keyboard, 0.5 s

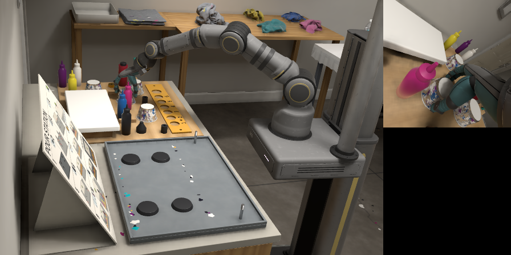R -180 695 1618, 0 100 0, -93 0 38, 67, tips 13 0 105, 18 79 105, 3 79 105. Base. Camera 741, 5 45 89, 100 -10 0

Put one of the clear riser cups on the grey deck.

> x10 thumb 0 5 0 index 0 -6 0 middle 0 -5 0
